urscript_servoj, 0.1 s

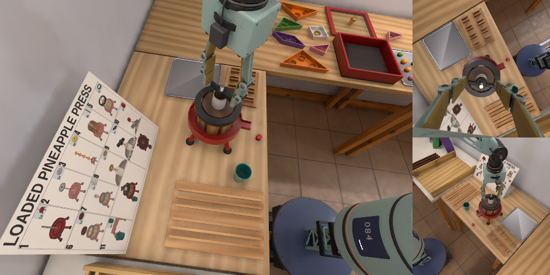R joints 24 30 101 0 49 103, 713 -305 247, 0 0 -100, -80 60 0, 92. Torso joints 146. Base. Camera 746 74 680, -2 -45 -89, -99 -12 8
servoj([0.4201, 0.5183, 1.7587, -0.0006, 0.8639, 1.7974])
rq_move(122)
set_torso([0.146])
set_base([0.000, 0.000, 0.0000])

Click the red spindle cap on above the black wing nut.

servoj([0.4215, 0.5085, 1.7531, -0.0005, 0.8786, 1.8134])
set_base([0.000, 0.000, 0.0002])
